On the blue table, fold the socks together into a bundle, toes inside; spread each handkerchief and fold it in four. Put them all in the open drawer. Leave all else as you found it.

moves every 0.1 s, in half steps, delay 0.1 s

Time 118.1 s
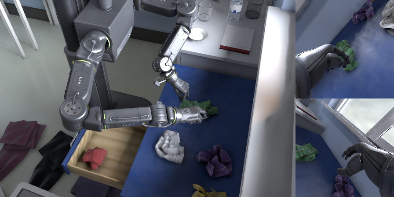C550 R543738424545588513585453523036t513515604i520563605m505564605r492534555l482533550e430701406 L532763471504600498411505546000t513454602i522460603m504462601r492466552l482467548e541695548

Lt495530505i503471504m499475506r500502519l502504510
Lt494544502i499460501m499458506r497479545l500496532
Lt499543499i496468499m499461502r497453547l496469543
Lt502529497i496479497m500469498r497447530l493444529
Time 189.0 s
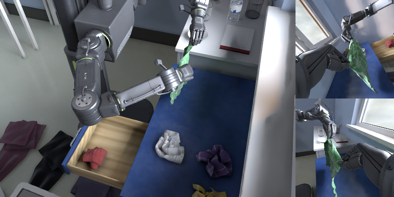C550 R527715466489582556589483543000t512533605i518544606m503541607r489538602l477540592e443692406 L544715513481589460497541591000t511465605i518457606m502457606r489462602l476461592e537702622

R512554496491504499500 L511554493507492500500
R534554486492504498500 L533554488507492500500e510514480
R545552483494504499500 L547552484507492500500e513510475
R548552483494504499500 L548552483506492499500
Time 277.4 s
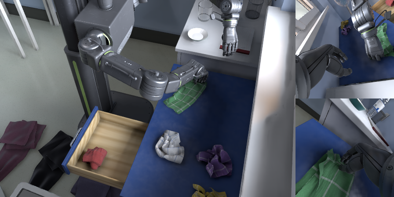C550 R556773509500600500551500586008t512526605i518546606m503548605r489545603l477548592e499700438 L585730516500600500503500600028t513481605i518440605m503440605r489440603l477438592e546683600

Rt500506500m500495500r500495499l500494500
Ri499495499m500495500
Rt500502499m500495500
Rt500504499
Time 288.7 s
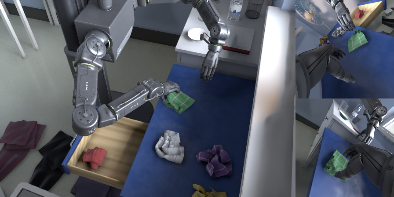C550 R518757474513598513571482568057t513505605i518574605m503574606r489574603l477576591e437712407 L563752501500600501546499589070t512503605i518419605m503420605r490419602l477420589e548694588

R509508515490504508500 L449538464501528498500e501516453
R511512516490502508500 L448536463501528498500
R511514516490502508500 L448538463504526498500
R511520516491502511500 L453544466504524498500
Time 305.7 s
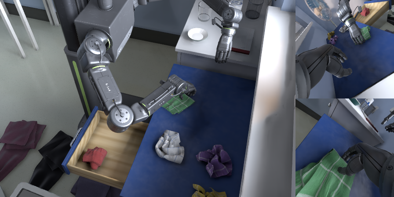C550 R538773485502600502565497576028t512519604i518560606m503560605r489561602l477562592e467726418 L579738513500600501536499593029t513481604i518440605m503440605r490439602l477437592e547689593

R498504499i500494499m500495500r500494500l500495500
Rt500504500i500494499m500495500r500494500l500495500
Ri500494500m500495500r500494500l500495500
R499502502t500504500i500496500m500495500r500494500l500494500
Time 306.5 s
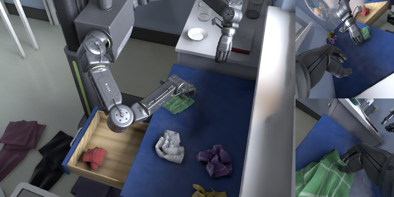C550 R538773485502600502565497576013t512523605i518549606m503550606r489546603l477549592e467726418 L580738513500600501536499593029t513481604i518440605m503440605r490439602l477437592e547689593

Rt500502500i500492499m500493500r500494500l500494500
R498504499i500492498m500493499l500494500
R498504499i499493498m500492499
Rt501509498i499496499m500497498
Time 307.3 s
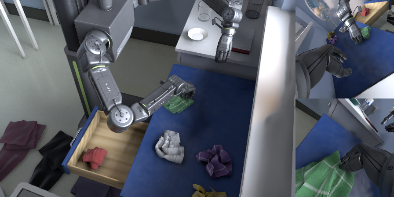C550 R538773485502600502565497576000t513528605i519539604m504542605r489539603l476540592e466726418 L579738513500600501536499593029t513481604i518440605m503440605r490439602l477437592e547689593

hold
R498504499
R497504498i501490496
hold
hold
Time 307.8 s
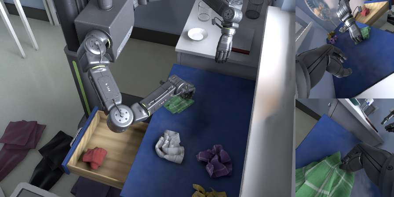C550 R538773485502600502565497576000t512528605i516539604m504541605r489539603l476540592e466726418 L579738513500600501536499593029t513481604i518440605m503440605r490439602l477437592e547689593

Rt503524491m500493497
R496504500i495492496m500492496
hold
Rm499492496
hold
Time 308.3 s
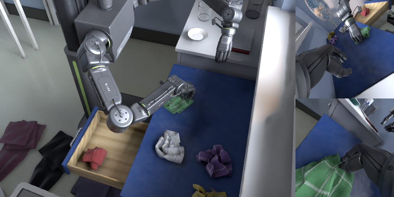C550 R538773485502600502565497576000t513528605i521538604m505542606r489539603l476540592e466726418 L579738513500600501536499593029t513481604i518440605m503440605r490439602l477437592e547689593

hold
Rt502525490i495491496
Rm501492496
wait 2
R495488497500498500500i496490495
R493472493
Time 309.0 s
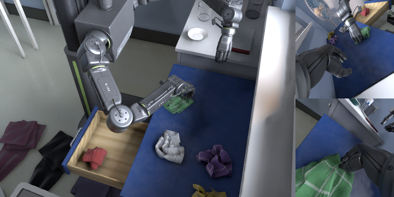C550 R538773485502600502565497576000t513528605i520539604m503542606r489539603l476540592e466726418 L579738513500600501536499593029t513481604i518440605m503440605r490439602l477437592e547689593

R488450488500496500500
R486434484500496500500
R482424480500496500500i498488494
R479422477500494500500
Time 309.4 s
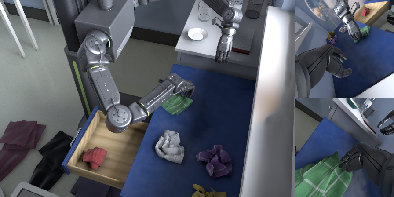C550 R537766483502600502564497577000t512529605i518540605m503542606r489539603l476540592e465723416 L580738513500600501536499593029t513481604i518440605m503440605r490439602l477437592e547689593

R476422471501494498500
R473426467501492498500i499487494
R471428463503492499500
R468432461503492499500
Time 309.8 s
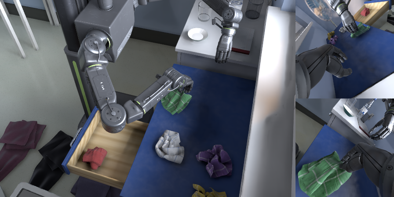C550 R533754479503600503561496579000t512529605i517541605m503542606r489539603l476540592e461717412 L580738513500600501536499593029t513481604i518440605m503440605r490439602l477437592e547689593

R465436457503490499500
R466440456504490498500
R470452461
R477464469503494499500
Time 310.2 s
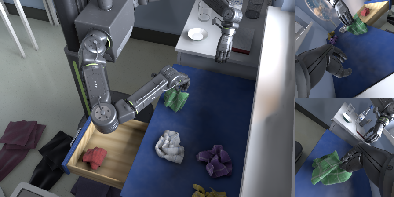C550 R528743472503600505557494582000t512529605i519540605m503542606r489539603l476540592e454711409 L580738513500600501536499593029t513481604i518440605m503440605r490439602l477437592e547689593

R485478482
hold
hold
R497498501
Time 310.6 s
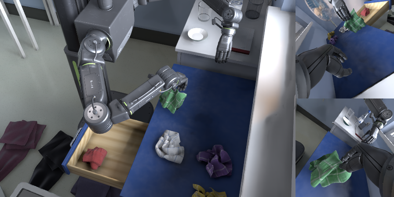C550 R525739468504600506555493584000t512529605i519540605m503542606r489539603l476540592e450709408 L580738513500600501536499593029t513481604i518440605m503440605r490439602l477437592e547689593

hold
hold
hold
hold
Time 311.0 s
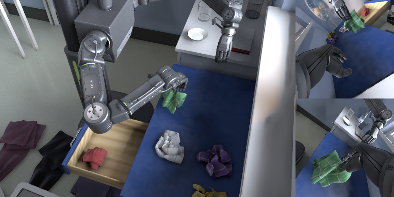C550 R525738468504600506555493584000t512529605i519540605m503542606r489539603l476540592e449709408 L580738513500600501536499593029t513481604i518440605m503440605r490439602l477437592e547689593

hold
hold
hold
hold
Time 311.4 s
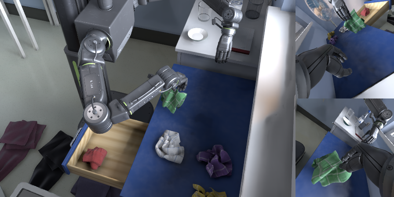C550 R525739468504600506555493584000t512529605i519540605m503542606r489539603l476540592e449709408 L580738513500600501536499593029t513481604i518440605m503440605r490439602l477437592e547689593

hold
hold
hold
hold
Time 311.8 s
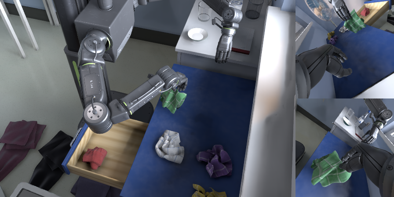C550 R525739468504600506555493584000t512529605i519540605m503542606r489539603l476540592e449709408 L580738513500600501536499593029t513481604i518440605m503440605r490439602l477437592e547689593

hold
hold
hold
hold
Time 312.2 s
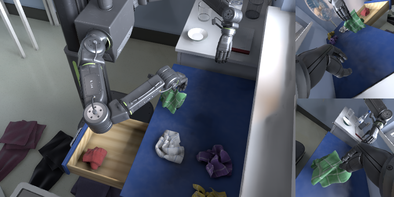C550 R525739468504600506555493584000t512529605i519540605m503542606r489539603l476540592e449709408 L580738513500600501536499593029t513481604i518440605m503440605r490439602l477437592e547689593

hold
hold
hold
R485498486500498500500
R471498471500494500500 L498498499
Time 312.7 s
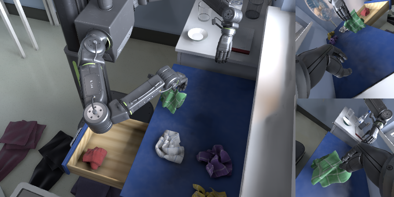C550 R525739468504600506555493584000t512529605i519540605m503542606r489539603l476540592e449709408 L580738513500600501536499593029t513481604i518440605m503440605r490439602l477437592e547689593

R450498451500492500500 L494496494
R434498436500488500500 L490496489
R425498428500486500500 L487496483
R421496423500486500500 L486496477
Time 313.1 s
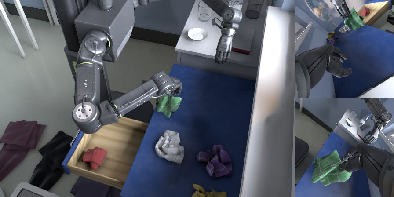C550 R517738459504600506550493586000t512529605i519540605m503542606r489539603l476540592e441706406 L579737512500600501536499593029t513481604i518440605m503440605r490439602l477437592e548689593

R420498425500486500500 L483496473
R418498424500486500500 L481496470
R417498425499484502500 L477496465498500499500
R416498427499484502500 L476496459
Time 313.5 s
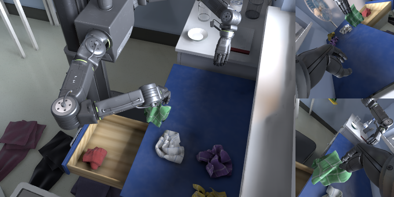C550 R504738447504600507543492590000t512529605i519540605m503542606r489539603l476540592e424699407 L576737507500600501536499593029t513481604i518440605m503440605r490439602l477437592e548688590

R415502429499484502500 L471498452
R414506430500484500500 L466498444e502492459
R413512432500484500500e438462525 L458498434e501490453
R412516434500484500500 L453496427e500488443
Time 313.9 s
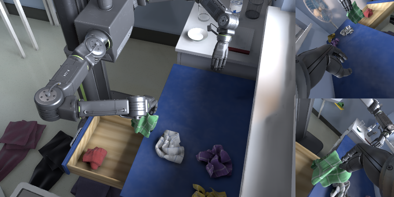C550 R490739435503600507535493593000t512529605i519540605m503542606r489539603l476540592e411690410 L572737498500600500536500593029t513481604i518440605m503440605r490439602l477437592e548688585

R412520437499484502500 L447498418e498490435
R417524440499486502500 L443498413
R428528449499488502500 L442498411
R442534457499488502500 L441498409
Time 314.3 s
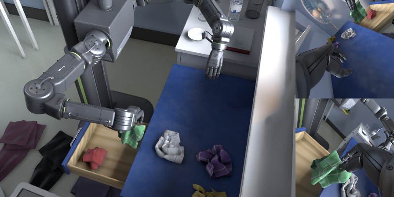C550 R476742424503600507527492596000t512529605i519540605m503542606r489539603l476540592e402685414 L563736485500600501536499593029t513481604i518440605m503440605r490439602l477437592e548686576

R457542471499490502500 L439500408
R470554479 L439502408e480496417
R481574488499496502500 L440506411
R488586493497496501500 L439508416
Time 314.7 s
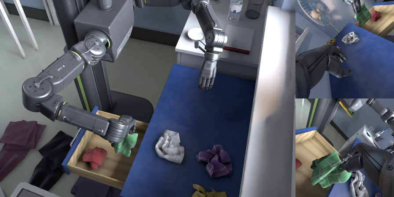C550 R469750419502600507522493597000t512529605i519540605m503542606r489539603l476540592e400684416 L553737469500600501536499593029t513481604i518440605m503440605r490439602l477437592e546686563

R493582496 L449508431
R496566500498498499500 L461506448
R497538501 L477504472
R498518503
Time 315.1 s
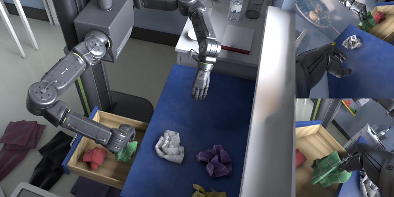C550 R468763418501600507521493598000t512529605i519540605m503542606r489539603l476540592e404687414 L546738458500600501536499593029t513481604i518440605m503440605r490439602l477437592e542686552

hold
L497498501
R499498502
hold
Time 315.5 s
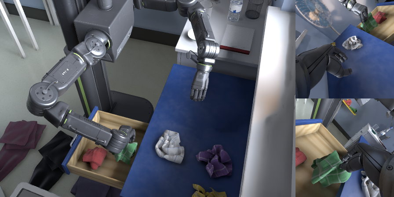C550 R468765418502600507521493598000t512529605i519540605m503542606r489539603l476540592e404687413 L545738457500600500536500593029t513481604i518440605m503440605r490439602l477437592e541686550

hold
L500498504
R501496503 L501498506
hold
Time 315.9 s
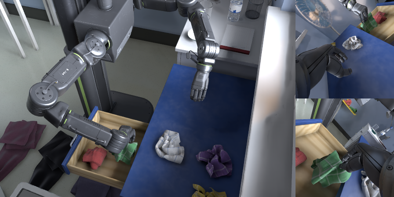C550 R468765418502600507521493598000t512529605i519540605m503542606r489539603l476540592e404687413 L545738457500600500536500593029t513481604i518440605m503440605r490439602l477437592e541686550

L500498504
hold
hold
R498510503494502501500
R496522507489502503500
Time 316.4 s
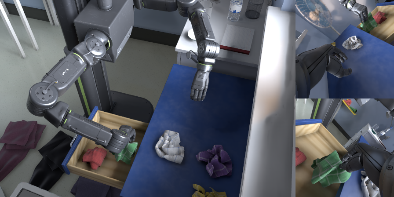C550 R468764418502600506521493598000t512529605i519540605m503542606r489539603l476540592e404687413 L545738457500600500536500593029t513481604i518440605m503440605r490439602l477437592e541686550

R497536512483504504500
R499544521483504504500
R504542535489506503500
R509534546494506501500
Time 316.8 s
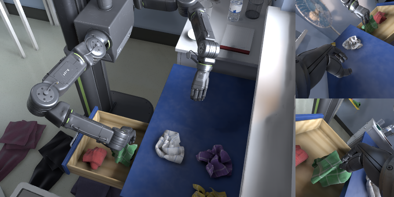C550 R468770420499600498523502597000t512529605i519540605m503542606r489539603l476540592e405687413 L545738457500600500536500593029t513481604i518440605m503440605r490439602l477437592e541686550

R513526555497506501500
R515524559
R515526559501504498500
R515532556504502498500
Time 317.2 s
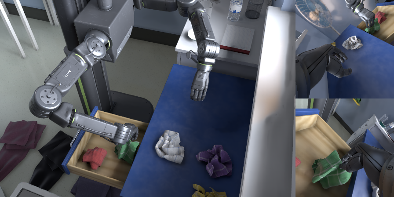C550 R470775428499600497526504597000t512529605i519540605m503542606r489539603l476540592e407689412 L545738457500600500536500593029t513481604i518440605m503440605r490439602l477437592e541686550

R513536551507502497500
R513540548509502496500
R512542545511504497500
R510546544511504497500
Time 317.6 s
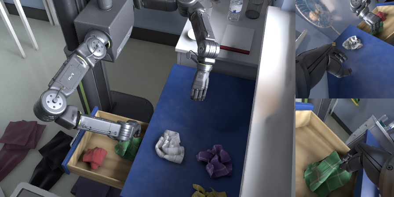C550 R473782436500600501527499596000t512529605i519540605m503542606r489539603l476540592e410693410 L545738457500600500536500593029t513481604i518440605m503440605r490439602l477437592e541686550

R510548541511504497500
R511550540509502496500
R509552536507502497500
R506552532504502498500
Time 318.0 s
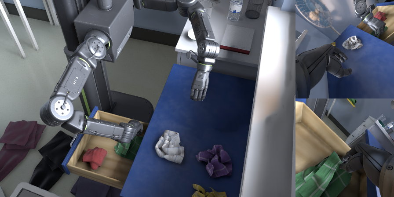C550 R475790443501600507529493595000t512529605i519540605m503542606r489539603l476540592e415698409 L545738457500600500536500593029t513481604i518440605m503440605r490439602l477437592e541686550

R504546524
R502536515
R501522510
hold
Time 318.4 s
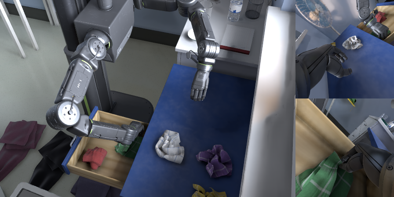C550 R476797447502600508530492595000t512529605i519540605m503542606r489539603l476540592e419704408 L545738457500600500536500593029t513481604i518440605m503440605r490439602l477437592e541686550

hold
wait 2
R498500499t502521492i498490496m501494497r500502500l500502500
R498500496t501509497i499502500m500504499r499510501l498510501
R496502495497500501500t500495499i499515501m500516500r499518500l499517501
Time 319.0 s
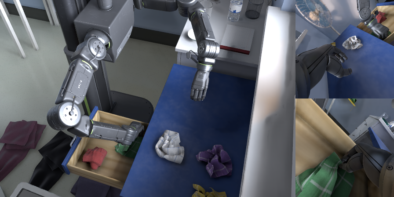C550 R476798447502600508530492595000t512529605i519540605m503542606r489539603l476540592e420705408 L545738457500600500536500593029t513481604i518440605m503440605r490439602l477437592e541686550

R497502493t500489500i498519501m500514500r500518500l500518500
Rt500485500i499520499m500515499r501511499
R497500493497498501500t500491500i499510499m500507499r501507499
R496500495t500497500l501504499
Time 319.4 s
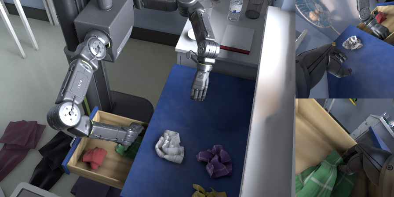C550 R475799446502600507530493595022t513521604i518557606m504557606r489557603l476558592e420705408 L545738457500600500536500593029t513481604i518440605m503440605r490439602l477437592e541686550

R497502493496500500500i500499500
R497502493
R497502493
R497502493
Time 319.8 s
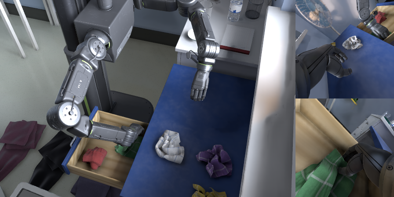C550 R475799444502600505530494595029t513518604i518560605m504560605r489560602l477562592e419705408 L545738457500600500536500593029t513481604i518440605m503440605r490439602l477437592e541686550

hold
R498494496
R498484496
R498466496
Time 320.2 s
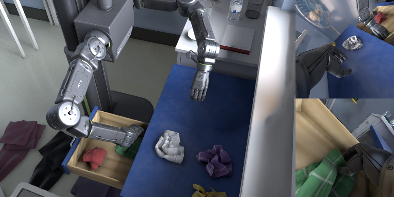C550 R475800443502600505530495595028t513519604i518560605m504560605r489560602l477562591e419704408 L545738457500600500536500593029t513481604i518440605m503440605r490439602l477437592e541686550

R496450495
R494432491
R494420487
R493408481500504500500
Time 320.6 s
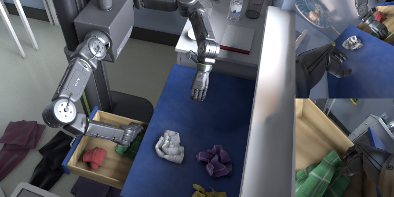C550 R474793442502600505530495595028t513519604i518560605m504560605r489560602l477562591e416700409 L545738457500600500536500593029t513481604i518440605m503440605r490439602l477437592e541686550

R492402479502508501500
R490406478502512501500
R493414477502514501500
R494430480500514500500e464468520
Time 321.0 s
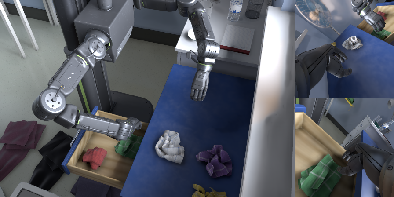C550 R473778438502600505533495594028t513519604i518560605m504560605r489560602l477562591e409690411 L545738457500600500536500593029t513481604i518440605m503440605r490439602l477437592e541686550

R495448485500514500500
R498468492
hold
R500494500
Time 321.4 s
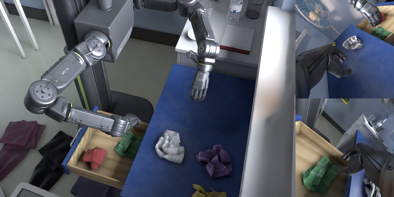C550 R472768435502600505540495591028t513519604i518560605m504560605r489560602l477562591e403685414 L545738457500600500536500593029t513481604i518440605m503440605r490439602l477437592e541687550

hold
hold
R508484495500506500500t500496500i500504500m500503500r500503500l500504500 L501498510501494506500
R518468490500512500500m500504500r500504500 L505498519502488508500
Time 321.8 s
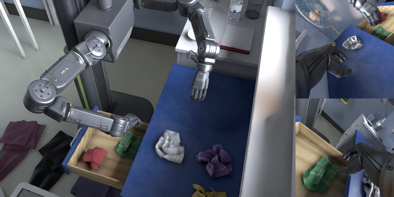C550 R473767435502600505541494591029t513519604i518560605m504560605r489560602l477562591e403685414 L545738457500600500536500593029t513481604i518440605m503440605r490439602l477437592e541687550

R534446483500520500500 L509498531505480515500e508490529
R544434478500526500500 L510498541505474519500
R552432476500530500500 L510498544505468522500
R555438475500534500500 L510498544504466524500
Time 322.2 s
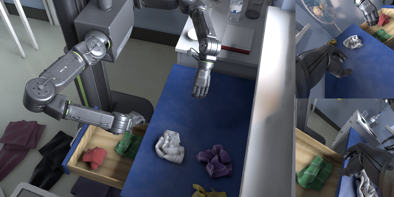C550 R478759432503600505551495586036t512515604i518564605m504564605r489564602l477566592e402684415 L546738462492600502525500597029t513481604i518440605m503440605r490439602l477437592e543685554

R559454477500536500500 L510498541504466524500
R562472479498538499500 L510498541503468525500
R567486483498538499500 L508500540501468524500
R568494488498540499500 L509500539500468523500
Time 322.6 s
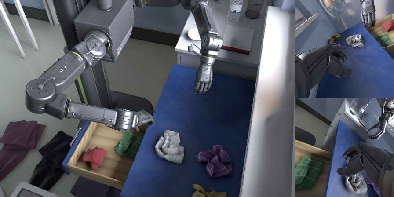C550 R488752428503600504567495574036t512515604i518564605m504564605r489564602l477566592e403684414 L548738468478598501506500600029t513481604i518440605m503440605r490439602l477437592e545684562

R569498491500540500500 L506500536500468523500e508494540
R570500494498542499500 L505498534498468522500e506492544
R570500496498542499500 L505498534498470522500e505494541
R568500500498542499500 L506500532496470521500e505498541
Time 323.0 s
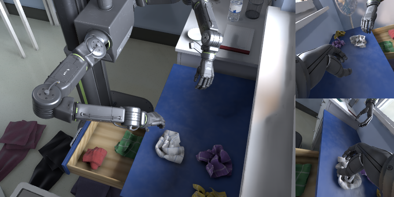C550 R500752426503600503582496557036t512515604i518564605m504564605r489564602l477566592e409688411 L549738474466594496488500599029t513481604i518440605m503440605r490439602l477437592e547684570

R567500501498542499500 L504500531495472523500e504502543
R564500502500540500500 L504500531494470522500
R562500503498540499500 L503500530494470522500
R558502501499542502500 L503500530494470522500
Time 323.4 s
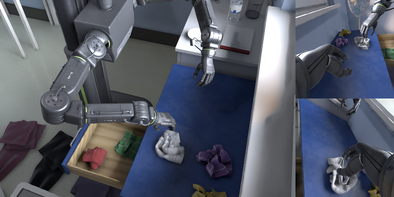C550 R511752425503600502593496536036t512515604i518564605m504564605r489564602l477566592e415693409 L549738478456589486471500596029t513481604i518440605m503440605r490439602l477437592e548683577

R552510499499542502500 L503500530492470521500
R548522499499542502500 L504500531491470523500
R545536499498542503500 L502500532489470521500
R542544500498540503500 L500500531487470520500
